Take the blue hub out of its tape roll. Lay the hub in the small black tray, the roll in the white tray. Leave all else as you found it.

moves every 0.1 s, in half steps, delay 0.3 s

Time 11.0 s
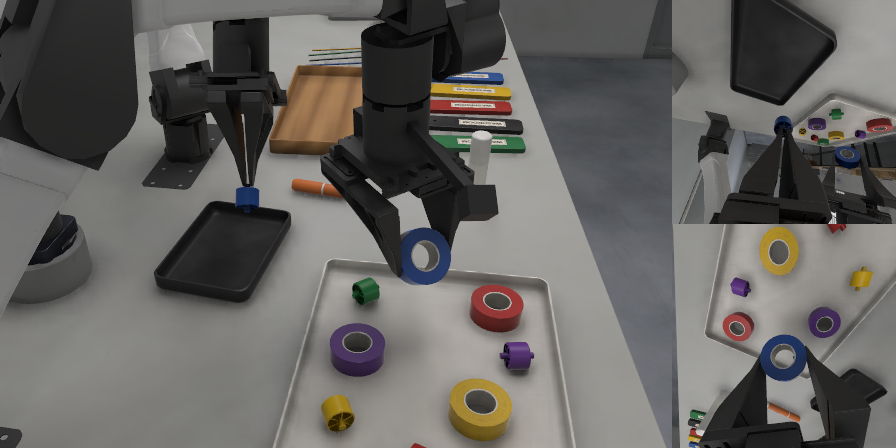C534 R522593373505600501417505445051 L474590403499580441600503501005

R504532498 L493534504
R504516498
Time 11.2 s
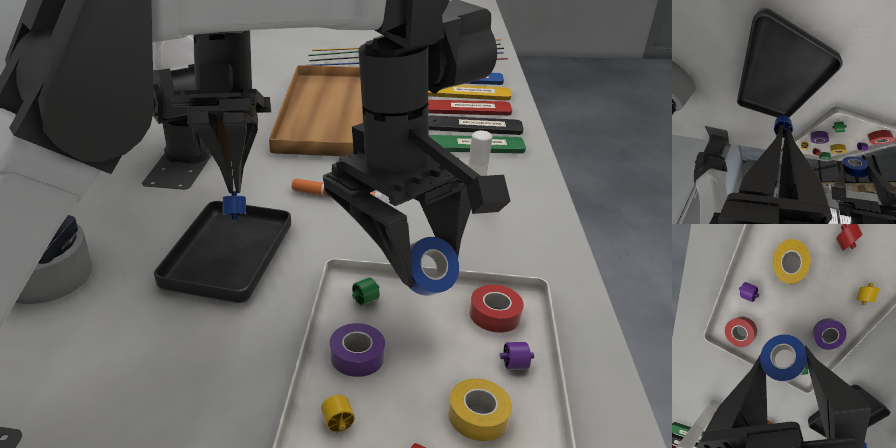C534 R523596372509599492421502439051 L470594404499587450600502502005

hold
hold
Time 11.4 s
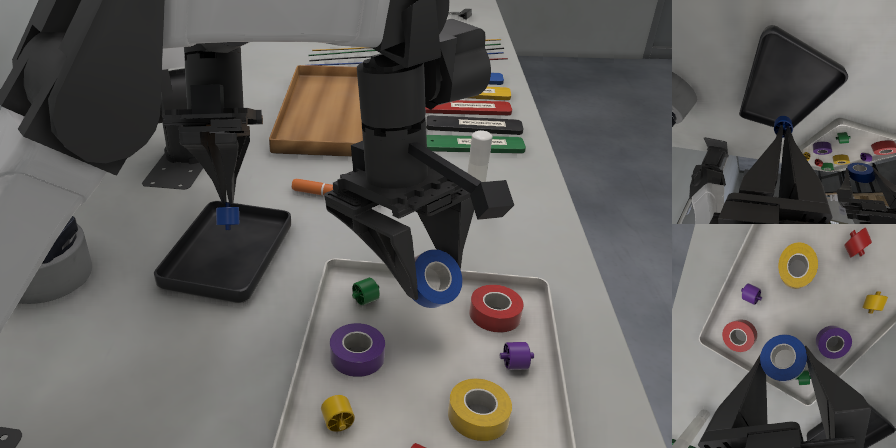C534 R524600372509599490422501438051 L468598405498588453600503502005

R502502499 L497522499
L496542497
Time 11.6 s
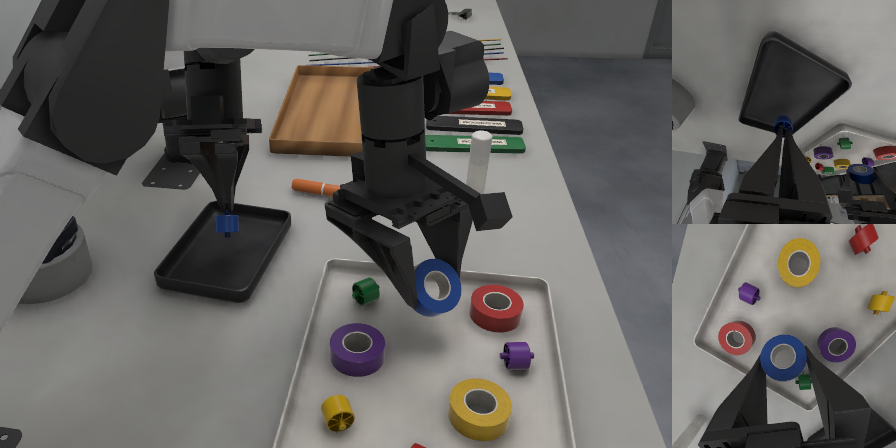C534 R524601372510599490422501438051 L468599405498588453600503502005

L497544499
L500534500
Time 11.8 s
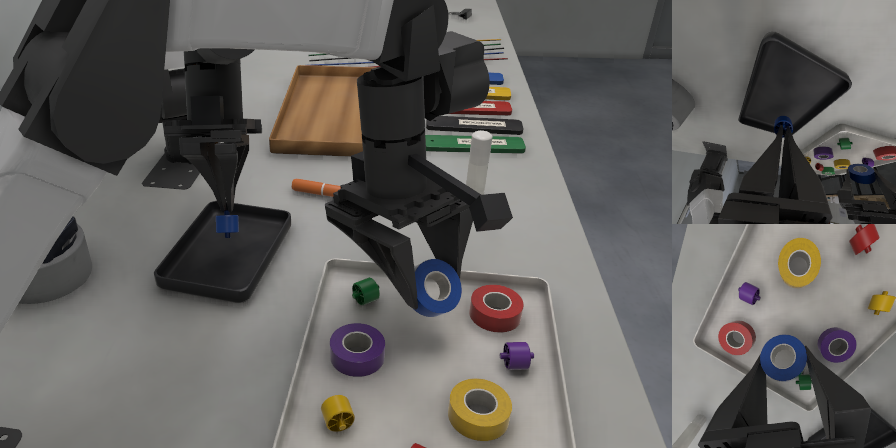C534 R524601372510599490422501438051 L468600405498588453600503502005

hold
L502508499
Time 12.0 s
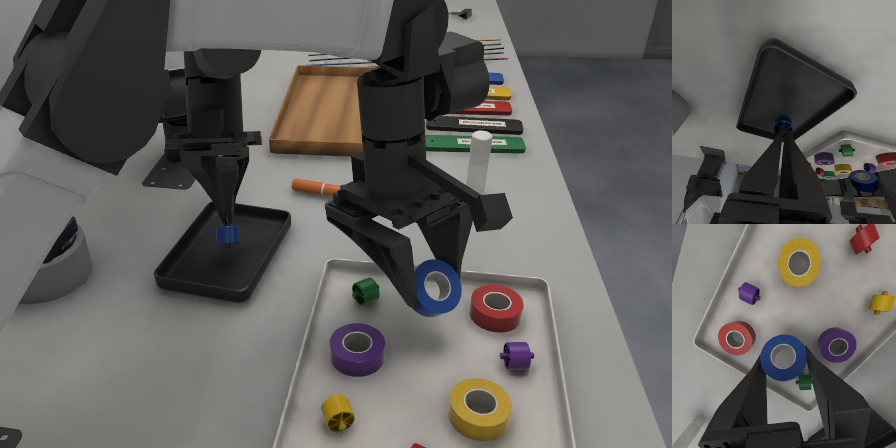C534 R524601372509599490422501438051 L468604405498588453600503502005

hold
hold
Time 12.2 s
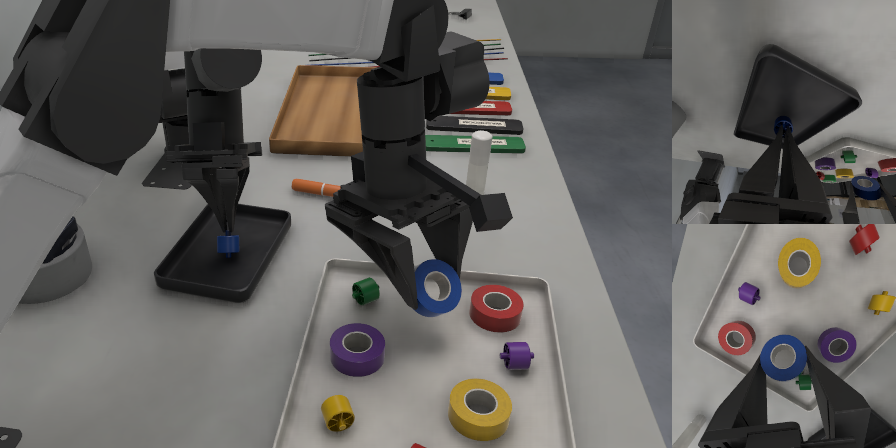C534 R524601372509599490422501438051 L468606405499588452600503502005

R502502499497498499509 L500508500500500500509
R502504499 L502512499500500500514
R503514496
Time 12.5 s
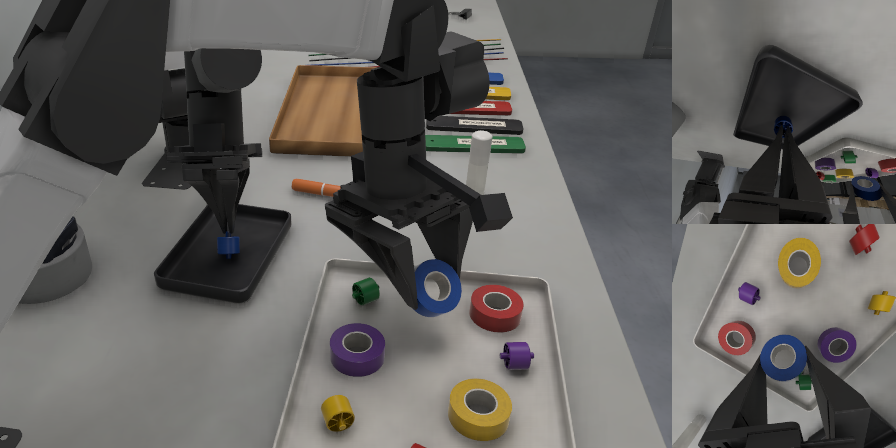C534 R524601372509599490422501438051 L468606405499588452600503502005

R503528496499500498509 L500502500
R503540496 L499490507
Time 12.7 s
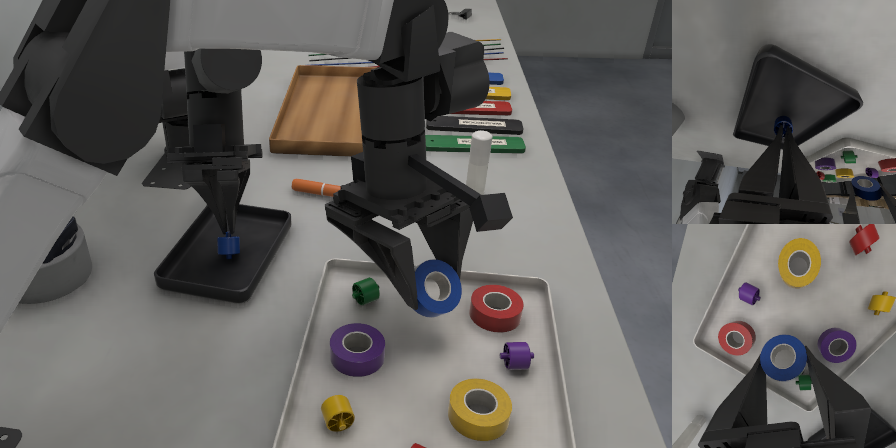C534 R524601372510599490422501437052 L468607405499588452600503503019

R503544496 L500474513502500499506
R499538503 L500454518
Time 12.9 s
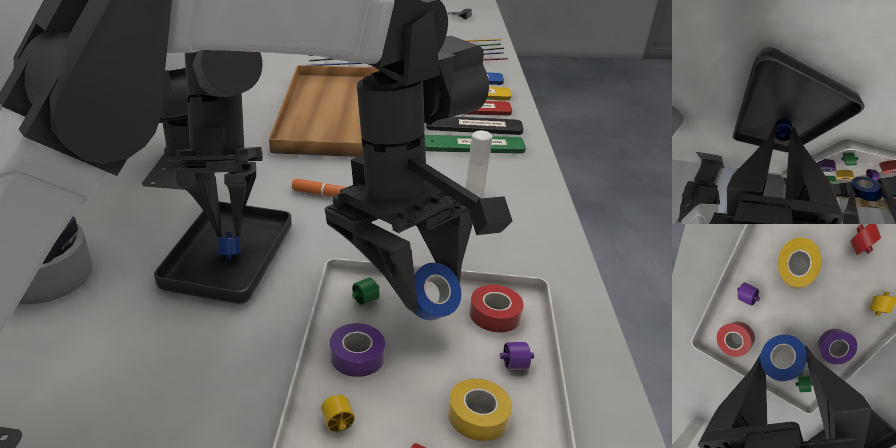C534 R524604372510599490422501438052 L468607405499588452600503503019

R496528509 L501440524500500500531
R496520509498500501509 L503428532
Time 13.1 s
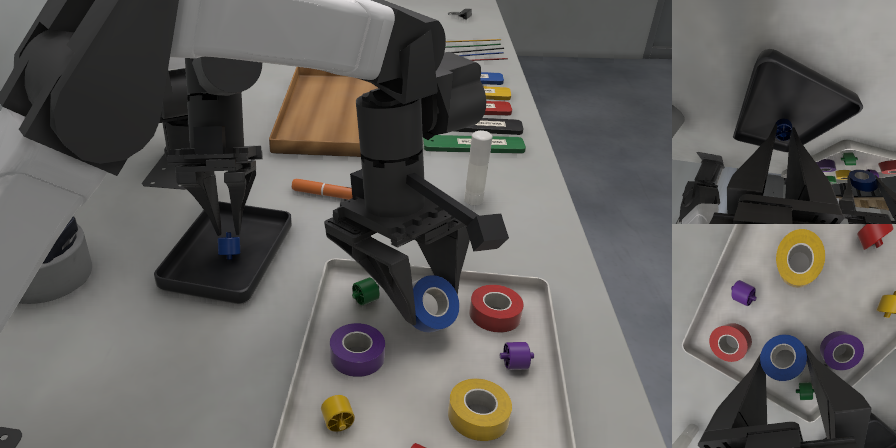C534 R524609372510599490422501438052 L468604406499588453600503503025

R496516509 L502422539500500500529
R496512506500500500500 L500428536
